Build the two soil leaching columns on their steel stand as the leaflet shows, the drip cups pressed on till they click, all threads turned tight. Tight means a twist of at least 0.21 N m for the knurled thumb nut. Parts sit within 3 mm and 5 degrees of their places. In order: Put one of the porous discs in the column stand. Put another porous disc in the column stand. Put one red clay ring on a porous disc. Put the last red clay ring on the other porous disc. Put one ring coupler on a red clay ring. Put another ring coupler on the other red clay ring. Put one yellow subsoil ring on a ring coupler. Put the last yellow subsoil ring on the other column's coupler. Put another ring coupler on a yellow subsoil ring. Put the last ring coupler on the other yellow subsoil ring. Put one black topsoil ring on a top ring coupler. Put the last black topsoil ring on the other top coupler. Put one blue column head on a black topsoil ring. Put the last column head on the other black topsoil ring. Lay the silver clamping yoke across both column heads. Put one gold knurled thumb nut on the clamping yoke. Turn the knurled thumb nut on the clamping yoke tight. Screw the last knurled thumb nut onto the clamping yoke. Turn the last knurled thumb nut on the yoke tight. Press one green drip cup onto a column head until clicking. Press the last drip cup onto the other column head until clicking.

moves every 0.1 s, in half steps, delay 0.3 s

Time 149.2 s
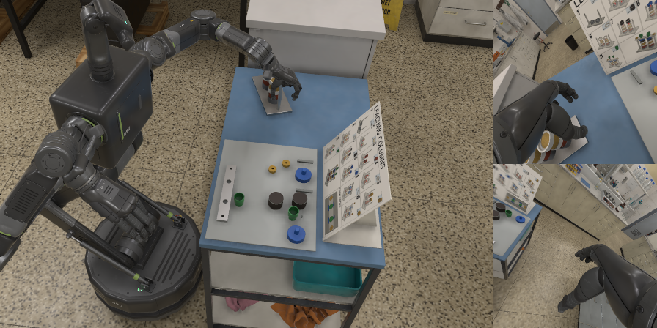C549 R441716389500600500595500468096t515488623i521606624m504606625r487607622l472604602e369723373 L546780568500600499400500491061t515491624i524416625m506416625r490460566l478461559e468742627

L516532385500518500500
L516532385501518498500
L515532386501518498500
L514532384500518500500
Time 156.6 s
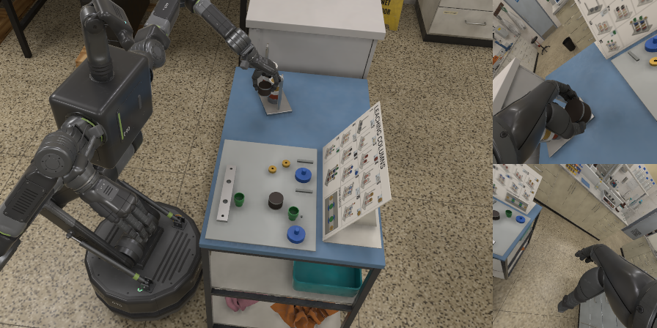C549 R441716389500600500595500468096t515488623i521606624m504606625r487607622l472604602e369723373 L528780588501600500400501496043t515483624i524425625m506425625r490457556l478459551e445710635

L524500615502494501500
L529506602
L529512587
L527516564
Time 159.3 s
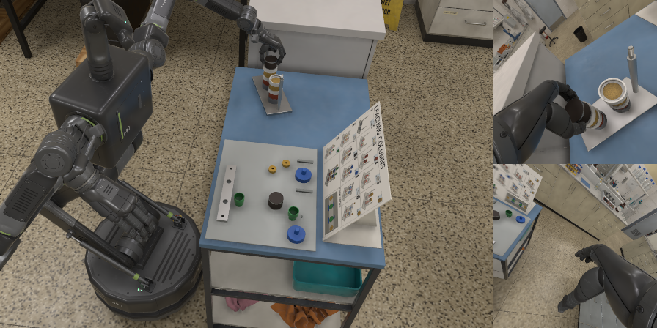C549 R441716389500600500595500468096t515488623i521606624m504606625r487607622l472604602e369723373 L536786632501600500401501488043t515483624i524425625m506425625r490457556l478459551e441705635

L501502498t500492499i500504500m500504499
Lt500499500i500501500m500501500
Lt500501500i500499500m500499500
L502502501t500501500i500498500m500498500
Lt500502500i500498500m500498500
Lt500503500i500497500m500497500
hold
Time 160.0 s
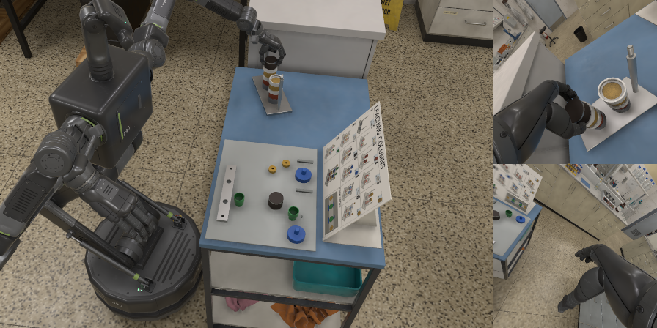C549 R441716389500600500595500468096t515488623i521606624m504606625r487607622l472604602e369723373 L536786632501600500401501488045t515484624i524424625m506424625r490457556l478459551e441705635

Lm500498500r500500503l500500502
L501490498t500503500i500497500m500497500r500501504l500501503
L501472498t500502500m500497500r500502507l501502506
L503456488
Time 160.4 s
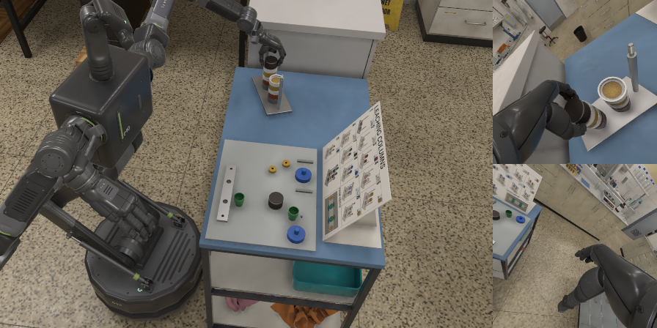C549 R441716389500600500595500468096t515488623i521606624m504606625r487607622l472604602e369723373 L536787633501600500401501488052t515487624i524420625m506420625r490457556l478459551e441705635

L508446471r500500503l500500503
L514450443500502500500t500502500i500498500m500498500r500500502l500500502
L520460415500504500500r500500502l500500502
L522476390499506502500
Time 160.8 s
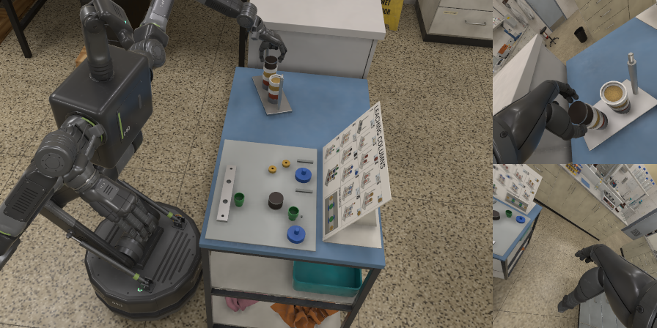C549 R441716389500600500595500468096t515488623i521606624m504606625r487607622l472604602e369723373 L536781631501600500401501488056t515489624i524418625m506417625r490459563l479461557e440704635

L522488381499506502500r500500502
L519498377500508500500
L517504381500510500500
L514508379500510500500
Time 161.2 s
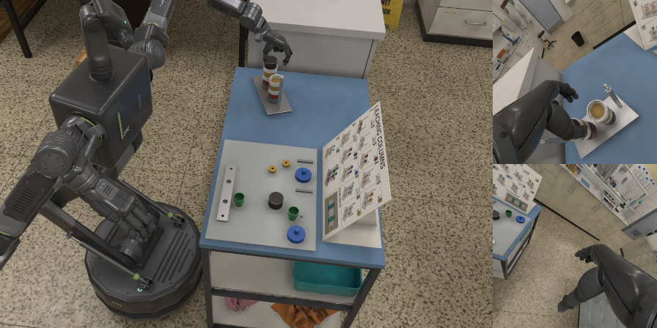C549 R441716389500600500595500468096t515488623i521606624m504606625r487607622l472604602e369723373 L540774614500600500400500491060t515491624i524416625m506416625r490459565l479460559e442704635

L511514380500510500500
L508520381500512500500
L507524381500512500500e571636463
L502526381500512500500e571622448
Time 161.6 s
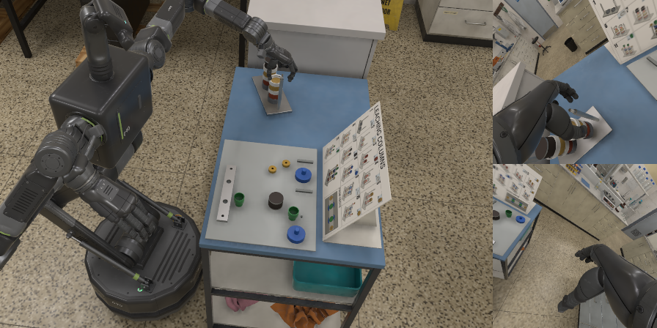C549 R441716389500600500595500468096t515488623i521606624m504606625r487607622l472604602e369723373 L542775590500600500400500497060t515491624i524416625m506416625r490459566l479460559e452717635

L502528381500512500500e569602438
L499532384500512500500
L497534383500512500500
L493536386500512500500
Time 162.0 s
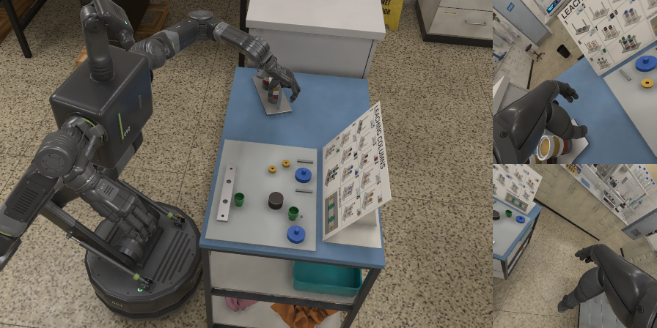C549 R441716389500600500595500468096t515488623i521606624m504606625r487607622l472604602e369723373 L543780566500600500400500505060t515491624i524416625m506416625r490459566l479460559e466743628

L493536386500512500500
L493534386500512500500
L493534388500512500500
L492534385500512500500
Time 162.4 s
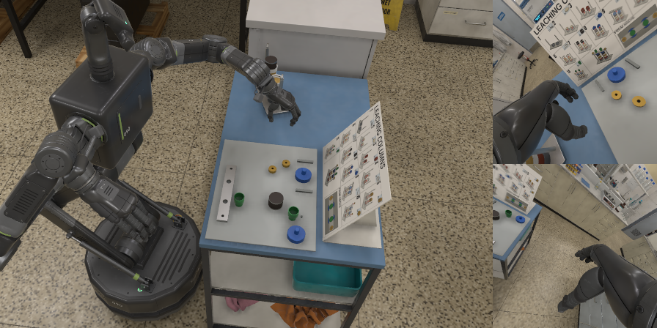C549 R441716388500600500595500468096t515488623i521606624m504606625r487607622l472604602e369723373 L543787543500600500401500514060t515491624i524416625m506416625r490459566l479460559e478759614

L492532385500510500500
L488528383498508499500e529528408
L487524385498508499500e525520408
L487522385498508499500e522518405
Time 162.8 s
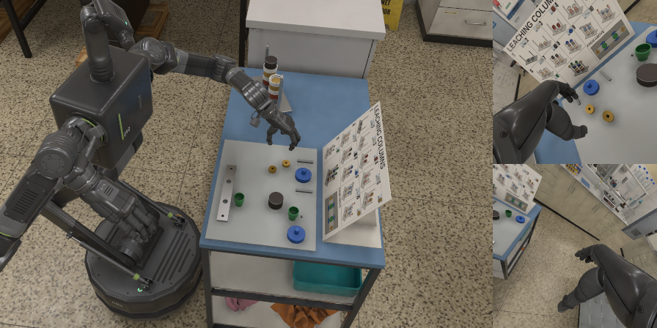C549 R441716388500600500595500468096t515488623i521606624m504606625r487607622l472604602e369723373 L541794519500600501402500522060t515491624i524416625m506416625r490459566l479460559e487769596

L489520386e517516401
L490520393500502500500
L490516408
L491518431
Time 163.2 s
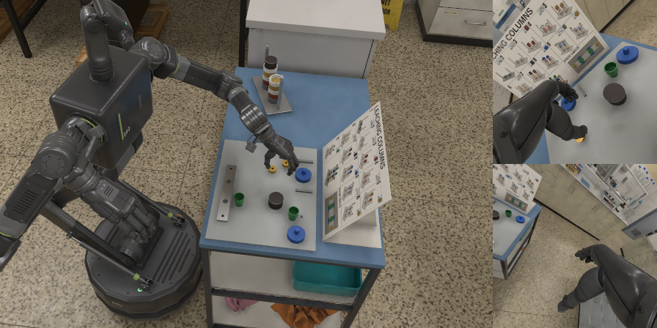C549 R441716388500600500595500468096t515488623i521606624m504606625r487607622l472604602e369723373 L539799496500600500404500527060t515491624i524416625m506416625r490459566l479460559e492774577

L495518456
L498516475
L500508491
hold
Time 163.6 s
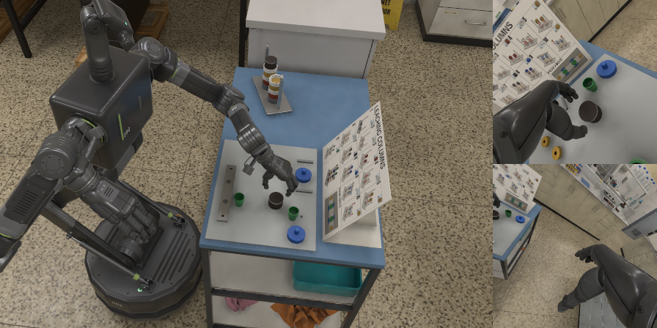C549 R441716388500600500595500468096t515488623i521606624m504606625r487607622l472604602e369723373 L537803478500600501404499527060t515491624i524416625m506416625r490459566l479460559e494776560

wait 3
L498500504
L498500505
hold
L500498504
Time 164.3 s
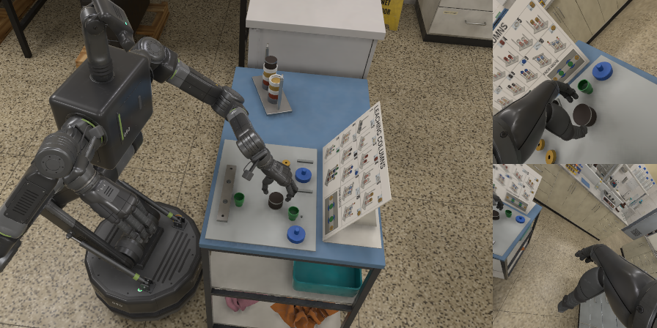C549 R441716388500600500595500468096t515488623i521606624m504606625r487607622l472604602e369723373 L537805476500600500404500527060t515491624i524416625m506416625r490459566l479460559e493777557

hold
hold
L499510502
L499522502
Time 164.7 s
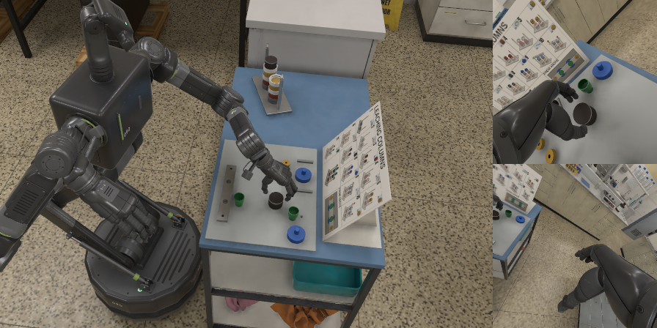C549 R441716388500600500595500468096t515488623i521606624m504606625r487607622l472604602e369723373 L537805477500600500404500527060t515491624i524416625m506416625r490459566l479460559e493777558

L499534502
L500534500t500497500i500503500m500503500
L499528502t500496500i500502500m500502500r500500499
L499520502t500498500m500502500r500501500
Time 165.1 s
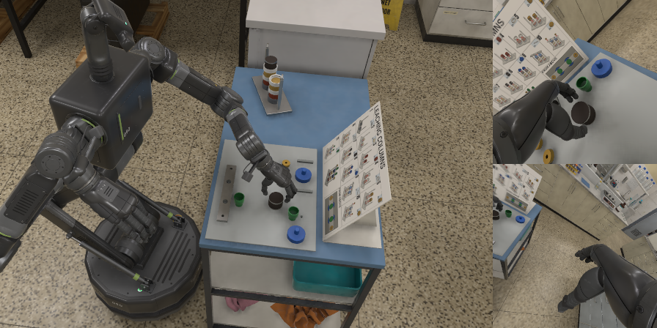C549 R441716388500600500595500468096t515488623i521606624m504606625r487607622l472604602e369723373 L537808477500600500404500527060t515491624i524416625m506416625r490459566l479460559e492778558

Lt500496500i500502500m500502500
Lt500499500i500501500m500501500
Lt500501500
Lt500496500i500505500m500505500
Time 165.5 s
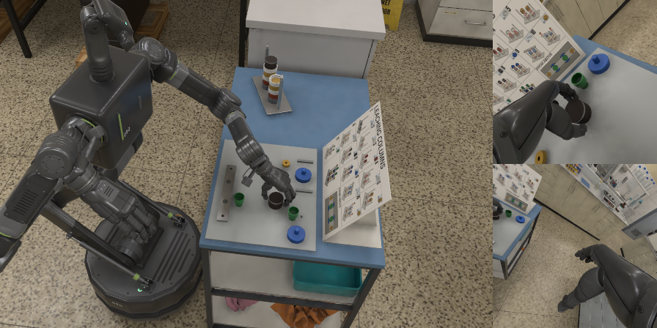C549 R441716388500600500595500468096t515488623i521606624m504606625r487607622l472604602e369723373 L537814477500600500404500527055t515488624i524418625m506418625r490460566l479460559e491780558

hold
Li500505500m500505500
Lt500501500i500501500m500505500
Lt500497500i499502500m500502500
Lt501490499i499505500m500503499r500499498l500500498
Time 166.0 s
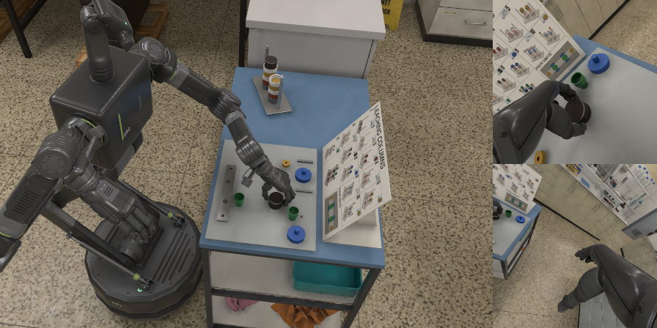C549 R441716388500600500595500468096t515488623i521606624m504606625r487607622l472604602e369723373 L537814477500600500404500527047t515484624i524422626m506422625r490460566l479460559e490780558

Lt501484498i499507499m500505498r500500497
Lr500500497l501500497
Lt501484497i499509498m500508498r500500497
Lr500500497l501499498
Lr500500497l500500498
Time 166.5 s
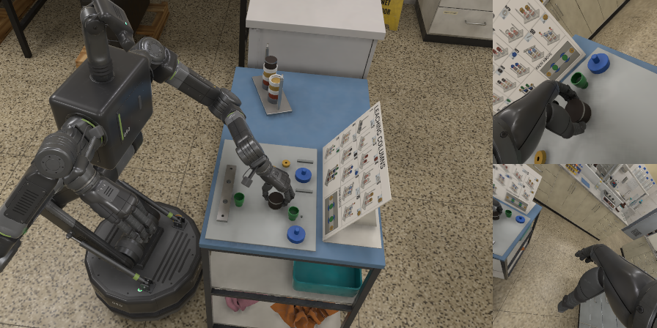C549 R441716388500600500595500468096t515488623i521606624m504606625r487607622l472604602e369723373 L537814477500600500404500527044t515483625i524424626m506425625r490460564l478460557e490780558

Lr500500497l500500498
hold
L501496503r500499497l500499498
L501482503
L500464504
L499444517t500485497r499499499l500499498e516478514
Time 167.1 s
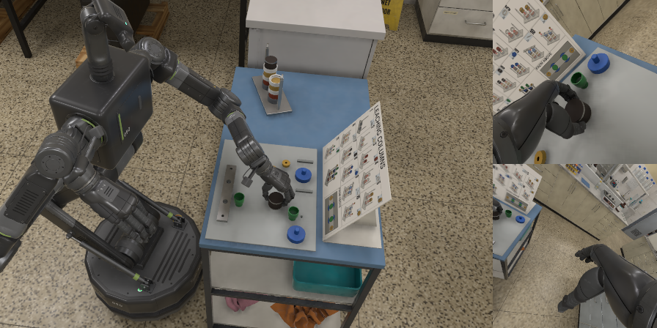C549 R441716388500600500595500468096t515488623i521606624m504606625r487607622l472604602e369723373 L537814477500600500404500527043t515483624i524424625m506425625r490460559l479460554e490780558

L499432537
L502424560500498500500
L501424577500494500500i500508499r500499499
L502428590500492500500
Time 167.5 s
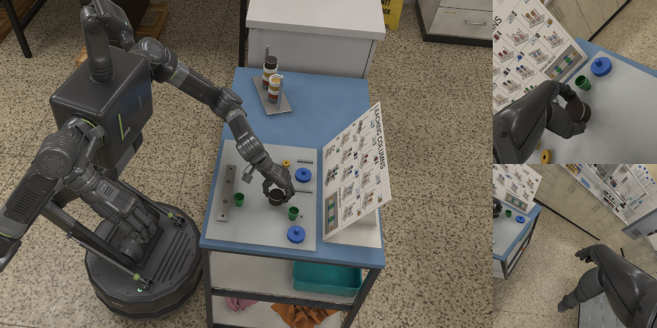C549 R441716388500600500595500468096t515488623i521606624m504606625r487607622l472604602e369723373 L537808478500600500404500527043t515483624i524424625m506425625r490459557l478459552e492778559

L499434596499492502500
L501442601499492502500
L501450607502490501500e492472582
L502458610502490501500
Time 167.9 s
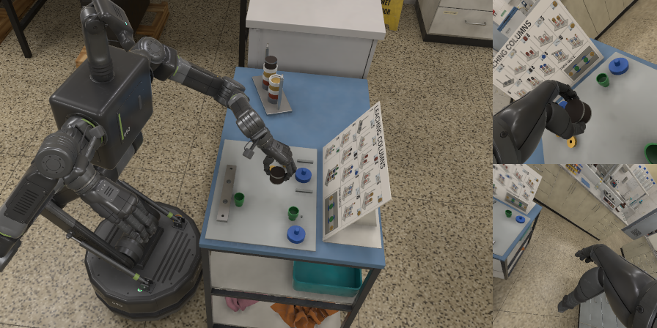C549 R441716388500600500595500468096t515488623i521606624m504606625r487607622l472604602e369723373 L537793492501600500403501524043t514483624i524425625m506425625r490458556l478458551e494773570

L501464612502490501500
L500470616499488502500t502484498r500499500
L498472615500488500500
L496474614500488500500
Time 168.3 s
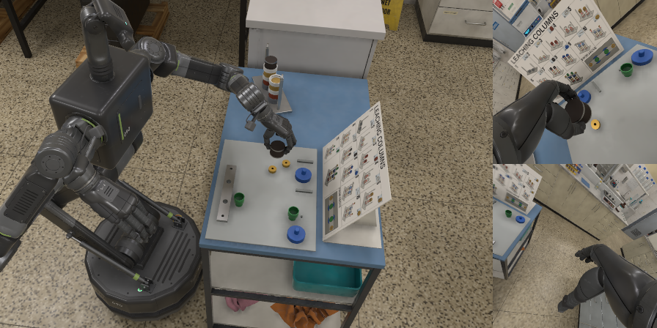C549 R441716388500600500595500468096t515488623i521606624m504606625r487607622l472604602e369723373 L537783512501600500402501518043t514483624i525425625m507425625r490458556l478458551e493768586

L494476613502488501500
L491476614502488501500
L490476613502488501500e436438592
L488474613499488502500
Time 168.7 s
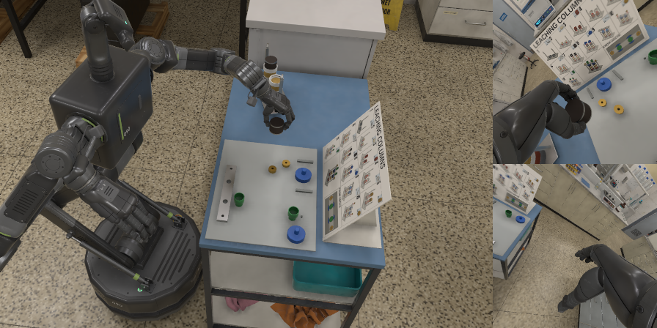C549 R441716388500600500595500468096t515488623i521606624m504606625r487607622l472604602e369723373 L537778535501600500400501510043t515483625i525424625m507425625r490457556l478458551e485763604

L489474611499488502500
L490478598500490500500
L492482584
L493482576502494501500e423320536
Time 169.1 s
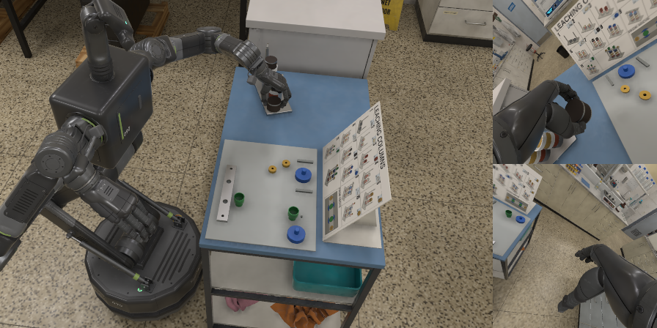C549 R441716388500600500595500468096t515488623i521606624m504606625r487607622l472604602e369723373 L535773558500600500400500501043t515483625i525424625m507425625r490457556l478458551e472752622

L495480585502492501500e425330511
L498482604500490500500e419368500
L508488617498490499500
L517502615498492499500
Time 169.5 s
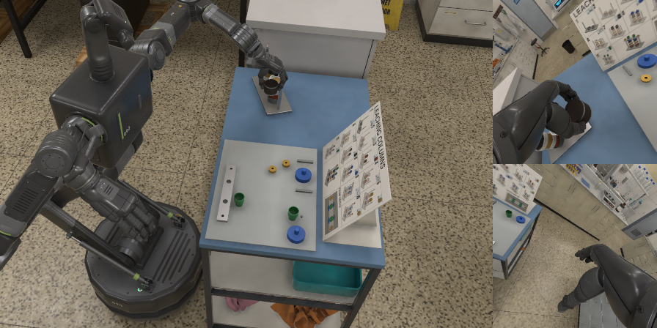C549 R441716389500600500595500468096t515488623i521606624m504606625r487607622l472604602e369723373 L532770576500600501400500496043t515483625i525424625m507425625r490457556l478458551e456722634

L531520603500494500500
L540540588
L538554558
L529560534
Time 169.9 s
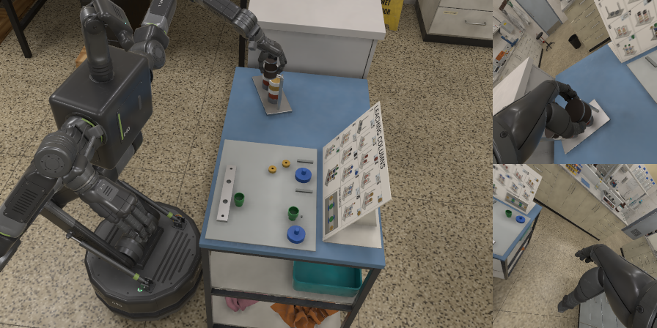C549 R441716388500600500595500468096t515488623i521606624m504606625r487607622l472604602e369723373 L533768597500600500400500490043t515483625i525424625m507425625r490457556l478458551e443702634

L516550514
L507536505
L503518499
hold
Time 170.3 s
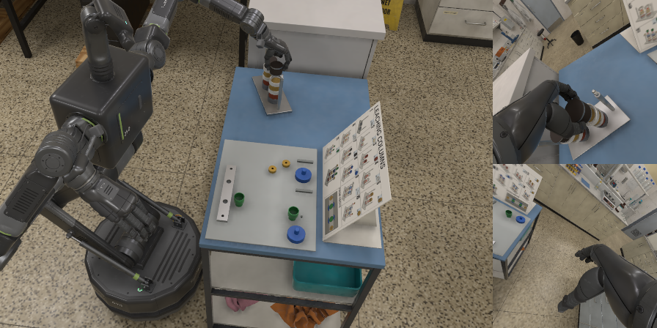C549 R441716389500600500595500468096t515488623i521606624m504606625r487607622l472604602e369723373 L540778611500600500401500489043t515483625i525424625m507425625r490457556l478458551e445707634

hold
hold
hold
hold
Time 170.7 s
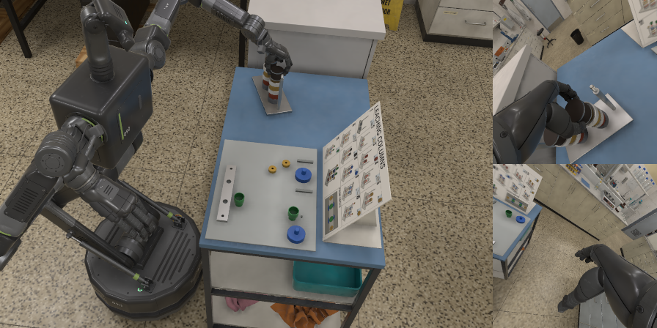C549 R441716389500600500595500468096t515488623i521606624m504606625r487607622l472604602e369723373 L541783612500600500401500489043t515483625i525424625m507425625r490457556l478458551e447709635

L502498496
L502498495
hold
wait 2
L500500500
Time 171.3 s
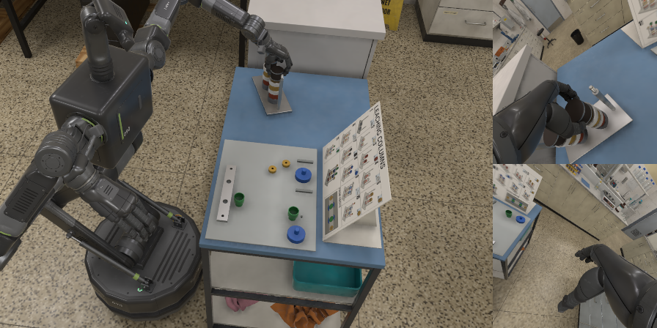C549 R441716389500600500595500468096t515488623i521606624m504606625r487607622l472604602e369723373 L541783611500600500401500489043t515483625i525424625m507425625r490457556l478458551e447709635

L500504500
L500506500
L503510499
L503510499
L501510498
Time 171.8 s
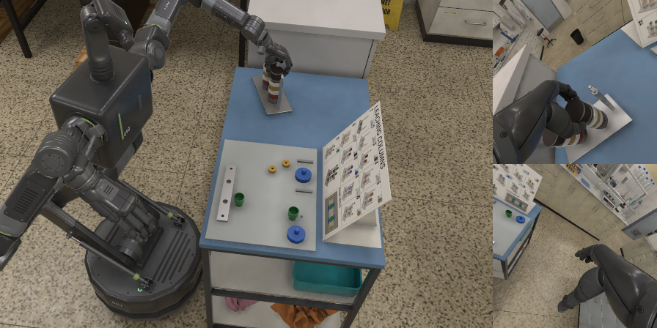C549 R441716389500600500595500468096t515488623i521606624m504606625r487607622l472604602e369723373 L541783611500600500401500489043t515483625i525424625m507425625r490457556l478458551e447709635

L500506500
L501506498
L501504498
hold
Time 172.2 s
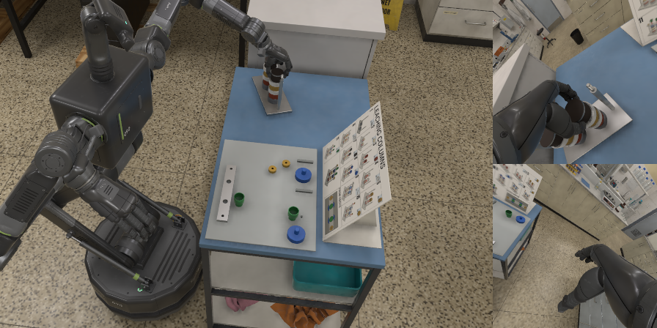C549 R441716389500600500595500468096t515488623i521606624m504606625r487607622l472604602e369723373 L541786611500600500401500489043t515483625i525424625m507425625r490457556l478458551e448710635

hold
Lt501492499i499504499m500503499
Lt500501500i500501500m500501500
Li500499500m500499500
Lt500501500i500498500m500498500
Lt500501500i500498500m500497500
Lt500503500i500497500m500497500
Lt500503500i500497500m500497500
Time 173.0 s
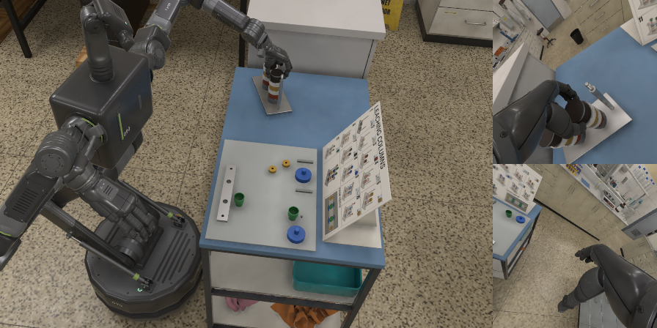C549 R441716389500600500595500468096t515488623i521606624m504606625r487607622l472604602e369723373 L541786611500600500401500489046t515485625i525423625m507424625r490457556l478458551e448711635

Li500498500r500502502l500501501
Lr500501504l500502505
Lt500499500i499500500r500503505l500501504
L502490501t500502500i499498500m500498500r500501506l501502504
L500474500l501501504
L505460489i500498500m500498500r500499503l501501504
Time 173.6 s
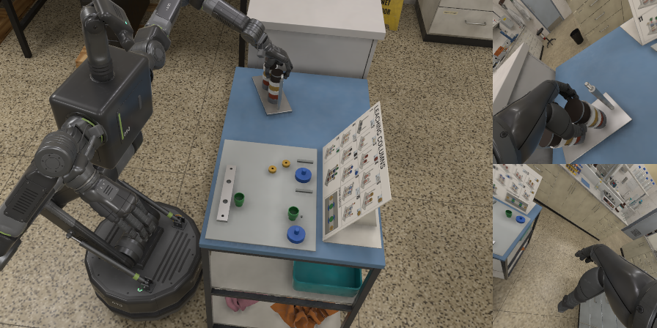C549 R441716389500600500595500468096t515488623i521606624m504606625r487607622l472604602e369723373 L541787611500600500401500489053t515488625i525420625m507420625r490459558l478460552e448711635

L510454467r500500502
L518466438t500505500i500495500m500495500r500500502
L526484411500502500500t500506500i500494500m500494500
L528504392499504502500
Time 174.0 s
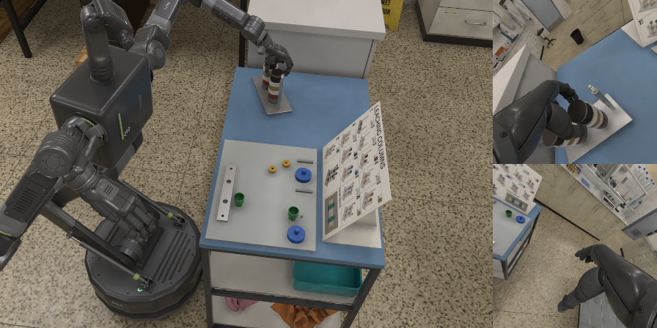C549 R441716389500600500595500468096t515488623i521606624m504606625r487607622l472604602e369723373 L541782611500600500401500489056t515489625i524418625m507418625r490460564l479461558e447709635

L530510387500504500500
L528514386500504500500
L526516385500504500500
L525518384500506500500e576604431
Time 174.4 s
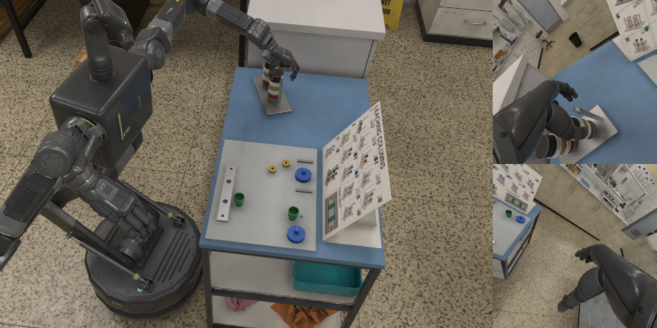C549 R441716389500600500595500468096t515488623i521606624m504606625r487607622l472604602e369723373 L545778595500600500400500490067t515494625i524412625m507412625r490460566l479461559e455722635

L523520383500506500500e572578425
L522524385500506500500
L522530385500506500500
L523530388501506498500
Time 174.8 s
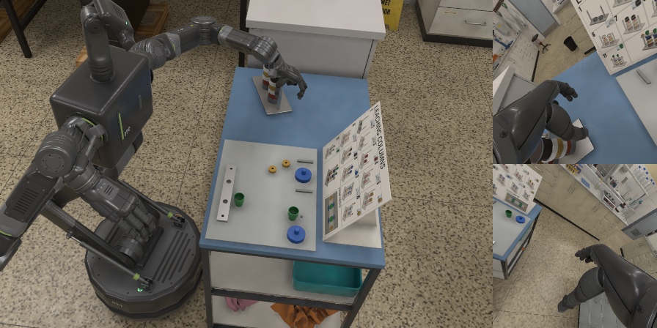C549 R441716389500600500595500468096t515488623i521606624m504606625r487607622l472604602e369723373 L551782572500600500400500493068t515495625i524412625m507412625r490460566l479461559e470749624

L520532389501506498500
L520534391
L520534391500504500500
L521534391498504499500
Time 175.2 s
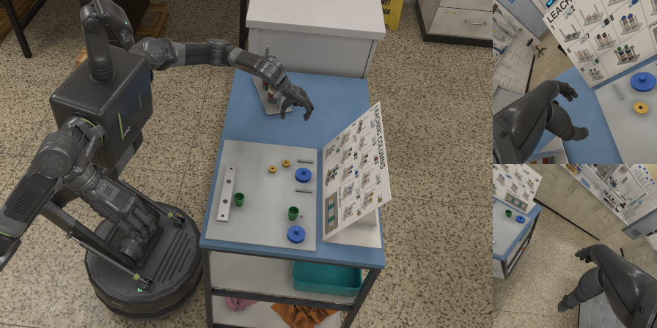C549 R441716388500600500595500468096t515488623i521606624m504606625r487607622l472604602e369723373 L555787549500600500400500497068t515495625i524412625m507412625r490460566l479461559e483761607

L520536395498504499500
L518538403
L517536422e516508433
L512534444
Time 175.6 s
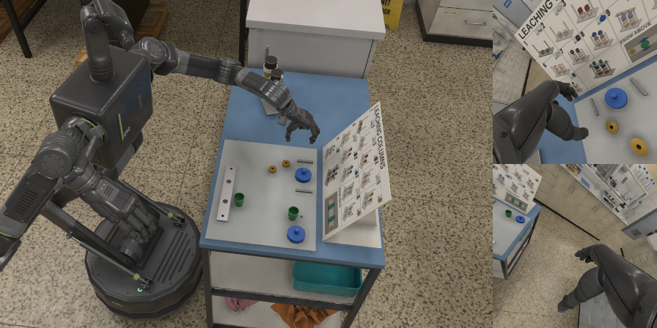C549 R441716388500600500595500468096t515488623i521606624m504606625r487607622l472604602e369723373 L560794527500600500400500500068t515495625i524412625m507412625r490460566l479461559e491768589

L507532468
L502524486
L501512498
hold
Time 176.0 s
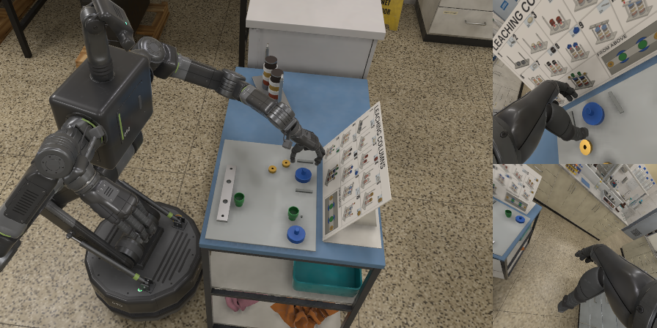C549 R441716388500600500595500468096t515488623i521606624m504606625r487607622l472604602e369723373 L563802510500600500400500501068t515495625i524412625m507412625r490460566l479461559e495770575

hold
hold
L499498502
hold
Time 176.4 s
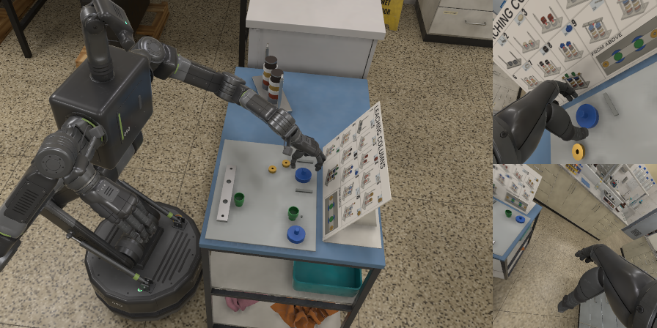C549 R441716388500600500595500468096t515488623i521606624m504606625r487607622l472604602e369723373 L564805508500600500400500501068t515495625i524412625m507412625r490460566l479461559e495772573

L498498505
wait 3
L499514502
L499530502
L499544502
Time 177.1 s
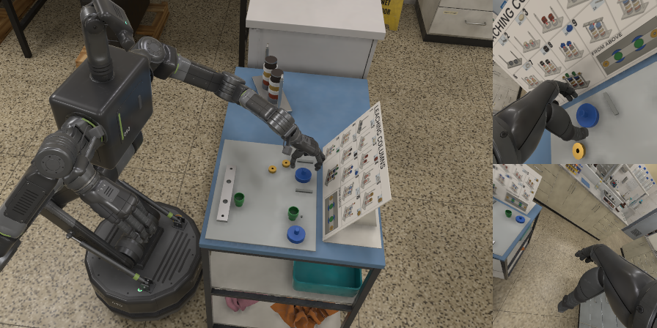C549 R441716388500600500595500468096t515488623i521606624m504606625r487607622l472604602e369723373 L563805508500600500400500501068t515495625i524412625m507412625r490460566l479461559e494772573

L499546502t500498500i500503500m500502500
L499540502i500502500
L499528502t500493500i500504500m500504500r500500498l500499499
L501514503t500500499i500501500m500501500r500501500l500500501
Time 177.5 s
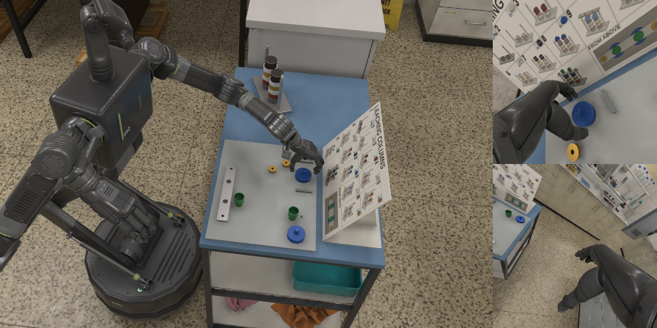C549 R441716388500600500595500468096t515488623i521606624m504606625r487607622l472604602e369723373 L563811508500600500400500501068t515495625i524412625m507412625r490460566l479461559e493774573

Lt500495500i500503500m500503500r500500499l500499500
Lt500502500i500499500m500499500r500500501l500500501
Lt500497500i500503500m500503500
Lt500496500i500505500m500505500
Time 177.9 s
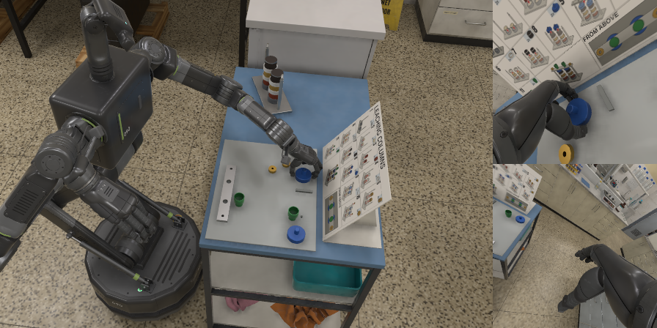C549 R441716388500600500595500468096t515488623i521606624m504606625r487607622l472604602e369723373 L563817508500600500400500501061t515491624i524415625m507415625r490460565l479461559e492776572

hold
Lt500495500i500505500m500505500
Lt500497500i500501500m500501500
Lt501491499i500503499m500503499r500500498l500500498
Lt501485499i499506500m500505499r500500497l501500497
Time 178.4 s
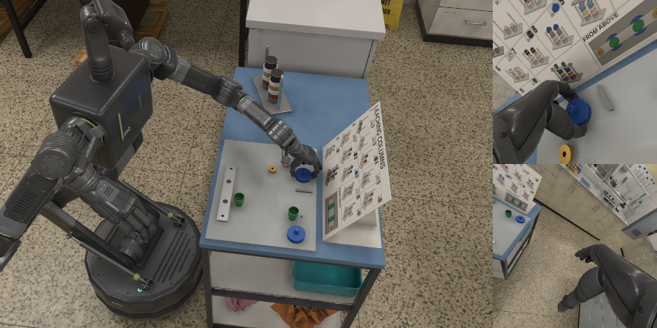C549 R441716388500600500595500468096t515488623i521606624m504606625r487607622l472604602e369723373 L563817508500600500400500501055t515489624i524419625m507419625r490460566l479461560e492776572

Lt501485498i499507499m500506498
Lt501485498i499509499m500508498r500500497l501499497
Lr500500497
Ll500500498
Lr500500497l500500498
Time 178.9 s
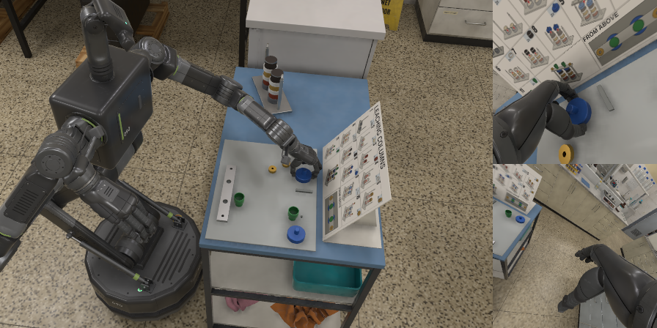C549 R441716388500600500595500468096t515488623i521606624m504606625r487607622l472604602e369723373 L563817508500600500400500501052t515487624i524419625m507420625r490460563l479461557e492776572

hold
Lt500485498r500499497l500499498
L498490504
L498472505
L494458524r499499499l500499498
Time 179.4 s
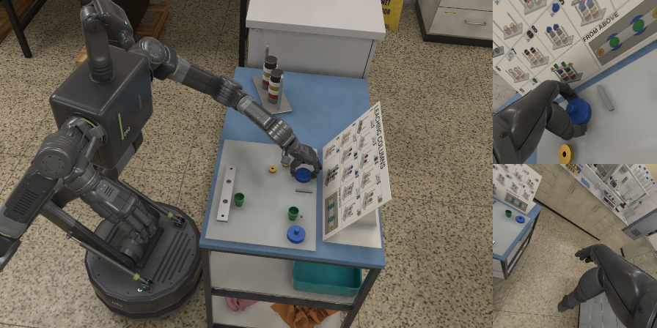C549 R441716388500600500595500468096t515488623i521606624m504606625r487607622l472604602e369723373 L563817508500600500400500501052t515487624i524420625m507420625r490460559l479460554e492776572

L488456552
L481458579500498500500e489482574
L474458598500494500500m499507499r500499499
L472454608500492500500
